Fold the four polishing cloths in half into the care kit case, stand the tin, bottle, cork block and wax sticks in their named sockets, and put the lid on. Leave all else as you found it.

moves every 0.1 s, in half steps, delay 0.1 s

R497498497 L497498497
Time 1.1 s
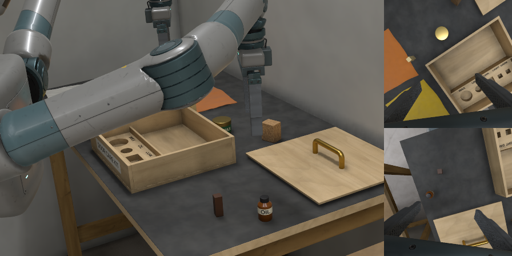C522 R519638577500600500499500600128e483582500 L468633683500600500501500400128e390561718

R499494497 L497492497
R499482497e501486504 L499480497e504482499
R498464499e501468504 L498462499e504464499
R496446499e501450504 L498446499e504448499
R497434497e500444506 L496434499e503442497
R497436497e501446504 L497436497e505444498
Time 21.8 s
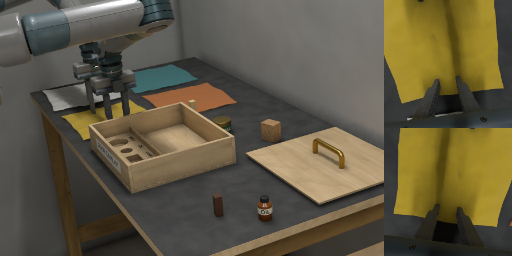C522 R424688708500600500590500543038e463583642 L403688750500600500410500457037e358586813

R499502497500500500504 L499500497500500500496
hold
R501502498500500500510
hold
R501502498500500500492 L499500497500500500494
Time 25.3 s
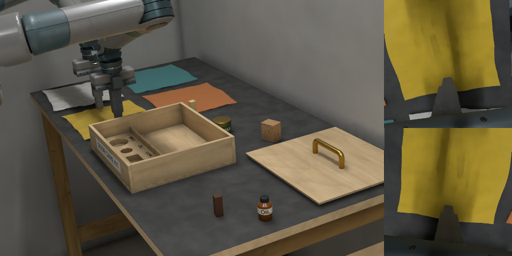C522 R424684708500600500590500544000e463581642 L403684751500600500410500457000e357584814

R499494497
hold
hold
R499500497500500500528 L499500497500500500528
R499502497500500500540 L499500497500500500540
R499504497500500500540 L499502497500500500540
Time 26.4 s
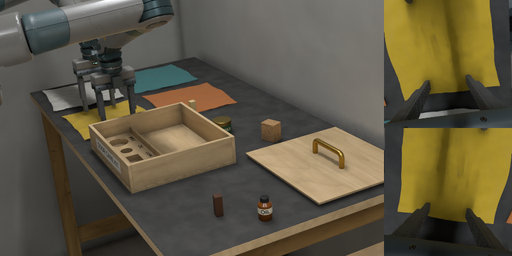C522 R424685708500600500590500544084e463580642 L403685750500600500410500457084e357584814

R499510497 L499510497
R499512497 L499512497
R499512497 L499510497
R499508497 L499508497
hold
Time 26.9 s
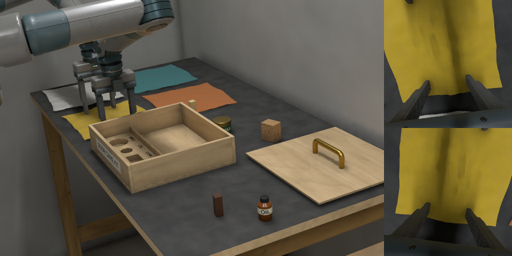C522 R424687708500600500590500544084e463582643 L403687750500600500410500457084e358586813

hold
hold
R499502497500500500495 L498500499500500500495
hold
hold
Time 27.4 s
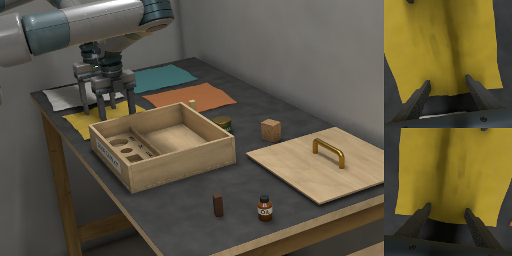C522 R424688708500600500590500544080e463583643 L403688750500600500410500457079e358586813

hold
R501502498502500501497 L499500497500500500497
hold
hold
R499502497
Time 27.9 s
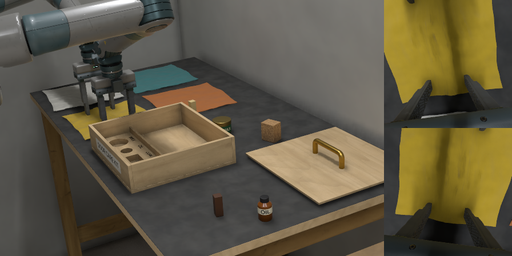C522 R424688708500600500590500544077e463583642 L403688750500600500410500457077e357586813

R499502497500500500495 L499502497502500501496
hold
hold
hold
R499502497500500500497 L498500499498500499497
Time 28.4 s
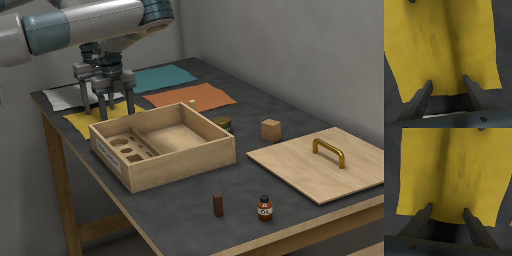C522 R424688708500600500590500544073e463583642 L403688750500600501410500457073e358586813

hold
hold
hold
R499502497500500500496 L499500497502500501496
hold
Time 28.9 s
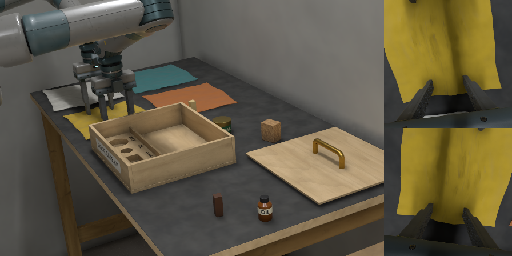C522 R424688708500600500590500544067e463583642 L403688750500600500410500457067e357586814

hold
hold
R499502497500500500496 L499500497500500500496
hold
R499502497500500500496 L499500497500500500497
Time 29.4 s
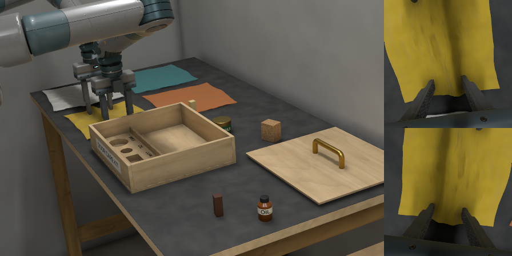C522 R424688708500600500590500544064e463583642 L403688750500600500410500457063e358586813

hold
R499502497500502500496 L498500499500500500496
hold
hold
hold
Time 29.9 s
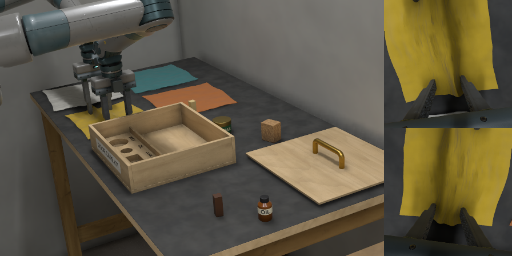C522 R424688708500600500590500543057e463583643 L403688750500600500410500457057e358586813

R499502497500500500496 L499500497500500500496
hold
hold
hold
R499502497502500501496 L499500497500500500497
hold
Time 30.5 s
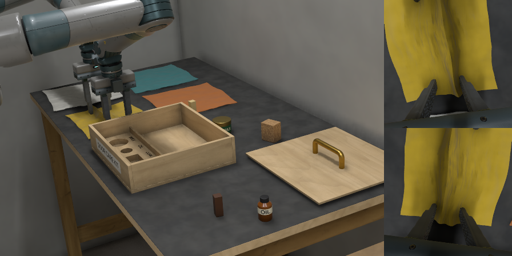C522 R424688708500600500590500543053e463583643 L403688750500600500410500457053e358586813

hold
R499502497500500500500
R499502497500500500496 L498500499500500500496
hold
hold
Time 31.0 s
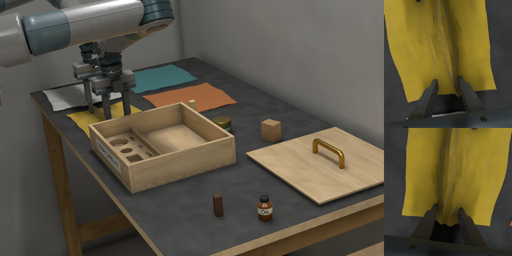C522 R424688708500600500590500543047e463583642 L403688750500600500410500457047e358586813

R501502498500500500496 L499500497500500500496
hold
hold
hold
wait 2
R499502497500500500497 L499500497500500500497
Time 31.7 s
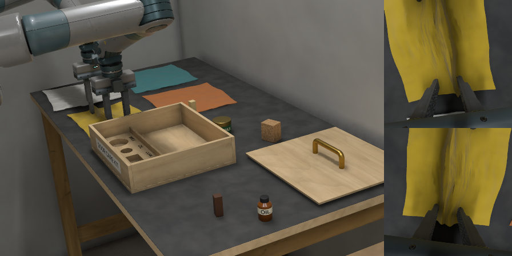C522 R424688708500600500590500543043e463583642 L403688750500600500410500457043e358586813

hold
hold
hold
R499502497500500500495 L499500497500500500496
hold
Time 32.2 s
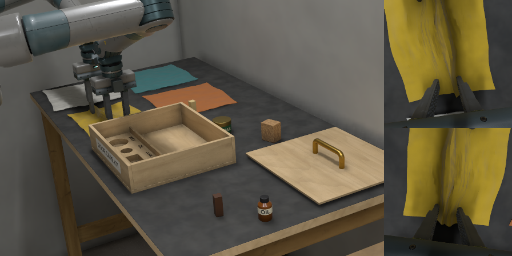C522 R424688708500600500590500543036e463583642 L403688750500600500410500457037e358586813

hold
hold
R499502496500500500497 L499500497500500500496
hold
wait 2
R499502497500500500496 L499500497500500500497
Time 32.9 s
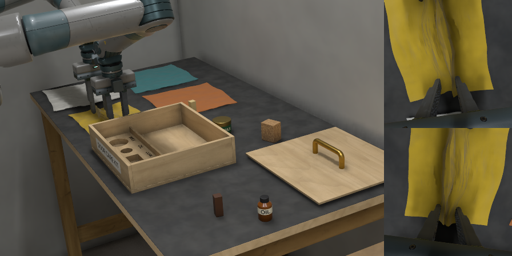C522 R424688708500600500590500543034e463583642 L403688750500600500410500457033e358586813

L499500497500500500497
hold
hold
R497502497500500500496 L501500498500500500495
hold
hold
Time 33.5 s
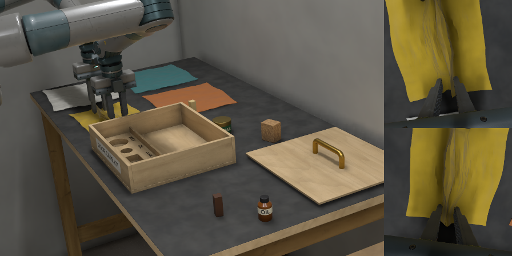C522 R424688708500600500590500543027e463583642 L403688750500600500410500457026e358586813

hold
R499502496500500500496 L499500497500500500497
hold
hold
hold
R499502497499500502496 L499500497500500500496
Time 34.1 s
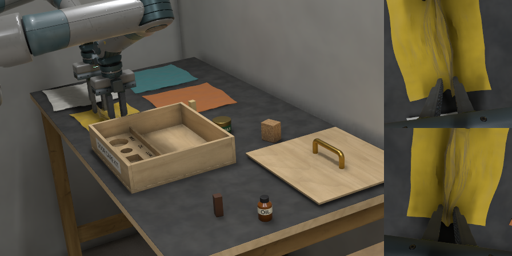C522 R424688708500600500590499543023e463583642 L403688750500600500410500457023e358586813

hold
hold
hold
R498502495500498500497 L501500498500500500496
hold
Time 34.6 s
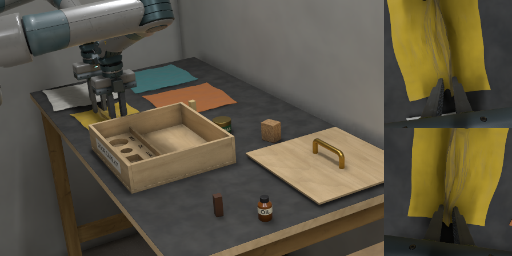C522 R424688708500600500590500543017e463583642 L403688750500600500410500457016e358586813

R498502495500500500495 L501500498500500500496
hold
hold
hold
R497502497500500500496 L499502497501500498496
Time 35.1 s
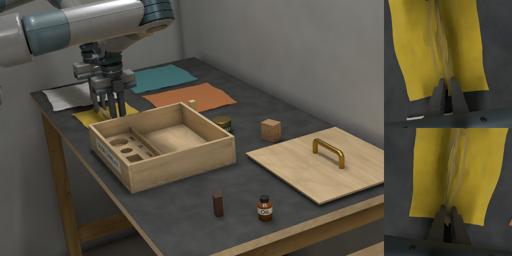C522 R424688708500600501590500543013e463583642 L403688750500600500410500457013e358586813

hold
hold
hold
R499502497498498499497 L499500497499500502497
Le505494498
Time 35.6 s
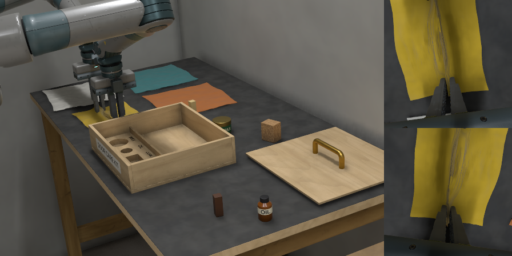C522 R424688708500600501590499543004e463583642 L403688750500600500410500457004e358586813

R499502496500500500503 L498500499500500500503
hold
hold
hold
R499502497499500502495 L499500497500500500495
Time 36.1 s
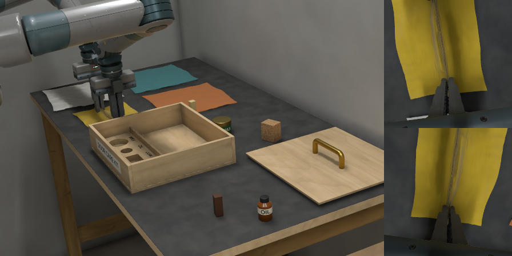C522 R424688708500600501590499543004e463583642 L403688750500600500410500457004e358585813

hold
hold
hold
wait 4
R499502496500500500510 L498500499500500500510
R499502496500500500504 L498500499500500500505
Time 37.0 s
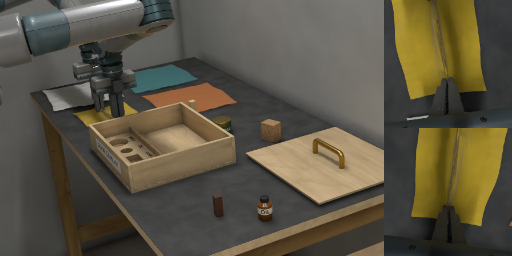C522 R424688708500600500590500543003e463583642 L403688750500600500410500457003e358585813

hold
R499502497500500500506 L499500497500500500504
hold
hold
R499502497500500500506 L501500498500500500506
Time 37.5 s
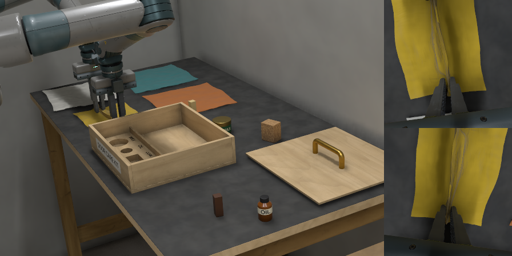C522 R424688708500600500590500543011e463583642 L403688750500600500410500457010e358585813

hold
hold
hold
R499502497500500500506 L499500497500500500506
hold
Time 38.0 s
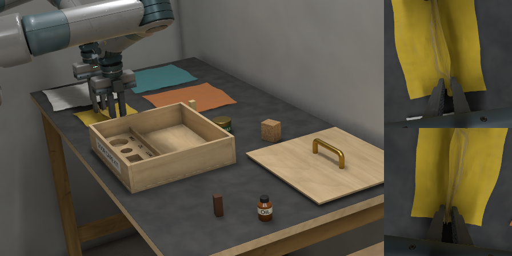C522 R424688708500600500590500543022e463583642 L403688750500600500410500457022e358585813

hold
hold
R499502497500500500506 L501500498500500500506
hold
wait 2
R499502497500500500506 L501500498500500500506
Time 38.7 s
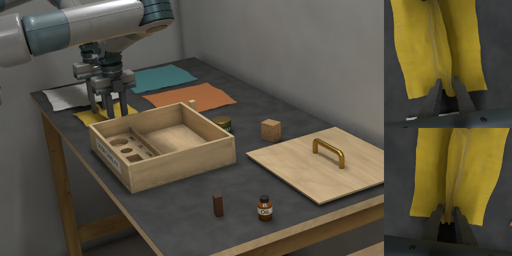C522 R424688708500600500590500543027e463583642 L403688750500600500410500457027e358585813

hold
hold
hold
R501502498500500500506 L501500498501500498506
hold
hold
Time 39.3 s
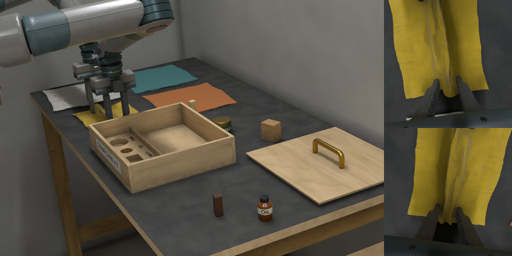C522 R424688708500600500590500543038e463583642 L403688750500600500410500457039e358585813

hold
R501502498500500500506 L501500498500500500506
hold
hold
hold
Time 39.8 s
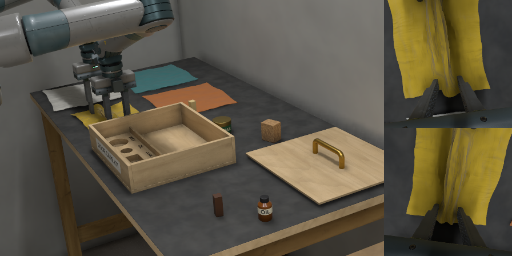C522 R424688708500600500590500543044e463583642 L403688750500600500410500457044e358585813

R499502497500500500506 L499500497500500500506
hold
hold
hold
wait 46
R501502498502500501506 L501500498500500500505
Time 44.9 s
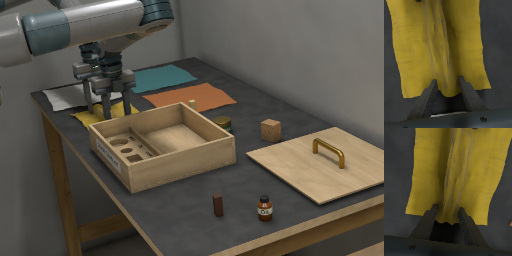C522 R424688708500600499590500543049e463583643 L403688750500600500410500457050e358585813

hold
hold
hold
R501502498500500500506 L501500498500500500506
hold
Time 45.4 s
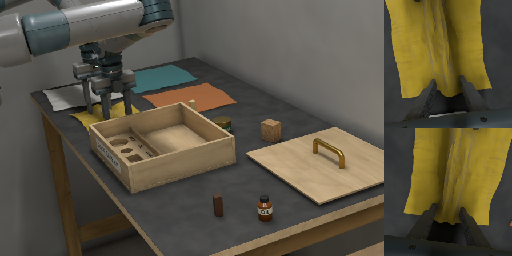C522 R424688708500600500590500543060e463583642 L403688750500600500410500457060e358585813

hold
hold
R499502497500500500506 L501500498500500500506
hold
hold
hold
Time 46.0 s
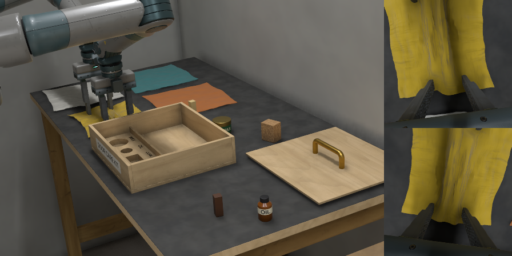C522 R424688708500600500590500543066e463583642 L403688750500600500410500457066e358585813

R501502498500500500506 L500500500500500500506
hold
hold
hold
R499502497500500500507 L501502498500500500506
hold
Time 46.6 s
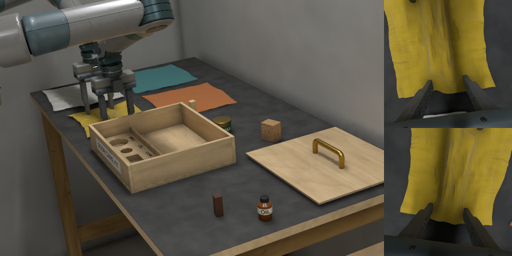C522 R424688708500600500590500543071e463583642 L403688750500600500410500457072e358585813

hold
hold
R501502498500500500506 L501500498500500500506
hold
hold
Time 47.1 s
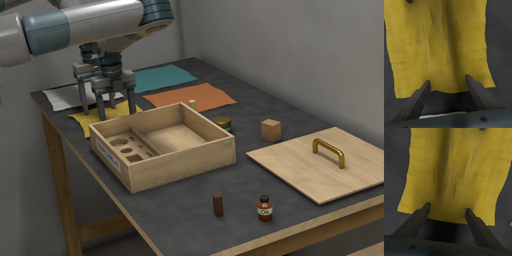C522 R424688708500600500590500543083e463583642 L403688750500600500410500457083e358585813

hold
R499502497500500500506 L501502498500500500506
hold
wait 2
R499502497502498501506 L500500500500500500506
hold
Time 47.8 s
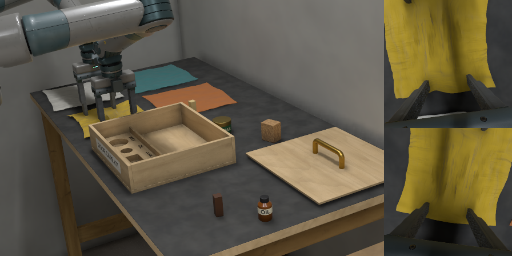C522 R424688708500600500590500543089e463583643 L403688750500600500410500456088e358585813

hold
R499502496500500500500
R499502496500500500506 L501502498500502500506
hold
hold
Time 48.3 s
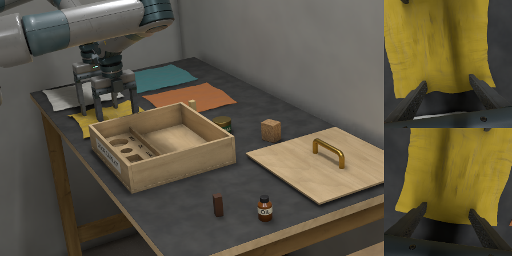C522 R424688708500600500590500543100e463583642 L403688750500600500410500457099e358585813

L501500498500500500500
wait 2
R499498497 L501496498
R499492497 L501490498
R499488497 L501486498
R499484497500500500490 L499484497500500500486
R499486497500500500486 L501488498
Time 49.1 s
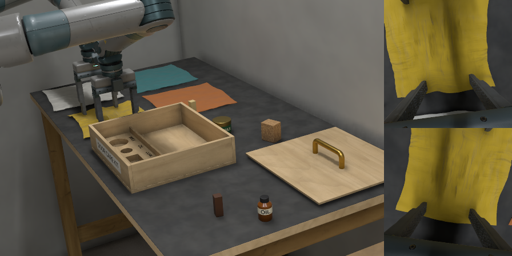C522 R424687708500600500590500543100e463583642 L403686750500600500410500457095e358585813

R499490497500500500473 L503492497500500500486
L510494497
R499498497500500500486 L512496496500500500486
R499498497 L512496496
L510498497
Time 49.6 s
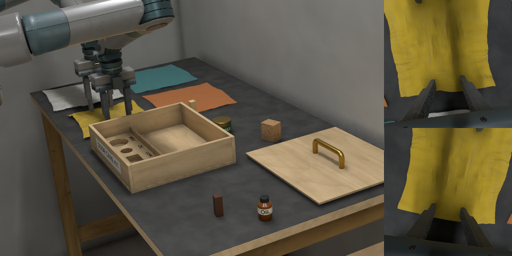C522 R424685708500600500590500543057e463581642 L405685750500600500410500457058e358584813

R499500497 L505500498
R499504497 L501504498
R499510497 L499510497
R499514497 L499512497
R499512497 L501512498
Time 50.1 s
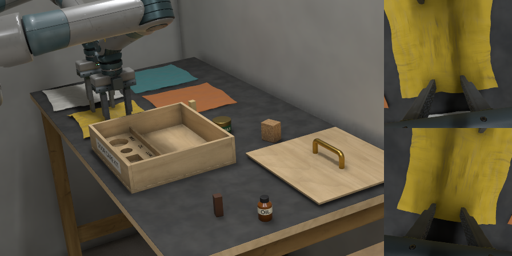C522 R424686708500600500590500543057e463582642 L406686750500600500410500457058e359584813

R499510497 L501508498
L499506497
hold
hold
R498502499500500500496 L497500497500500500496
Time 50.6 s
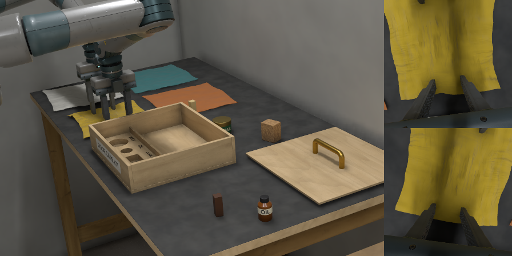C522 R424688708500600500590500543057e463583642 L406688750500600500410500457058e359586812

hold
hold
hold
R499502497500500500496 L499500497500500500497
L499500497500500500497
R499502497500500500496 L499500497500500500496
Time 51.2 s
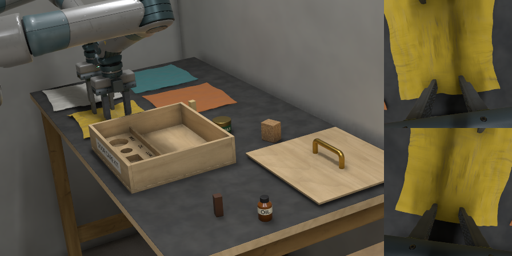C522 R424688708500600500590500543051e463583642 L406688750500600500410500457051e359586812

Re499498502
R499502497502500501497 L499500497500500500496
hold
hold
hold
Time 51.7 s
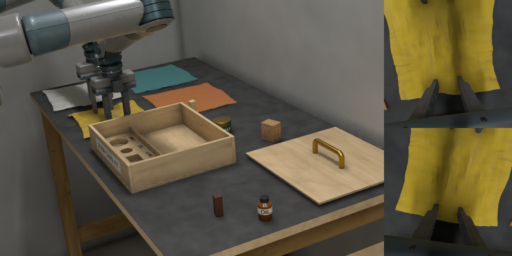C522 R424688708500600500590500543045e463583642 L406688750500600500410500457044e359586812

R501502498500500500495 L499500497500500500497
hold
R499502497500500500497 L499500497500500500496
hold
R499502497500500500496 L499500497500500500497
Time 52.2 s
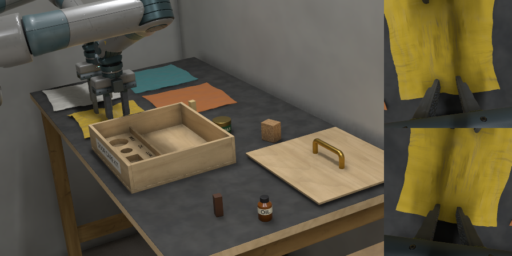C522 R424688708500600500590500543038e463583642 L406688750500600500410500457037e360586812

hold
R499502497500500500496 L499500497500500500496
hold
R499502497500500500496 L498500499500500500496
hold
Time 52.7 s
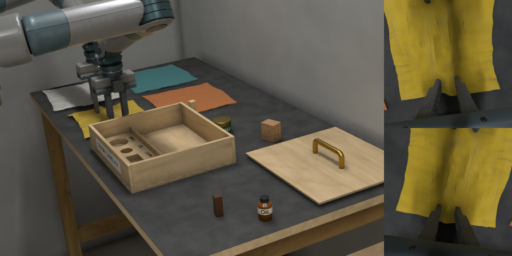C522 R424688708500600500590500544031e463583642 L406688750500600500410500457031e360586812

R499502497500500500496 L498500499500500500497
hold
R499502497500500500497 L499500497500500500496
hold
hold
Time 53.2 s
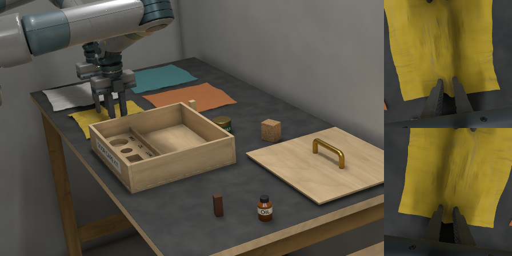C522 R424688708500600500590500544022e463582642 L406688750500600500410500457021e359586813

hold
R499502497500500500495 L499500497500500500496
hold
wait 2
R497502497500500500497 L499500497500500500497
hold
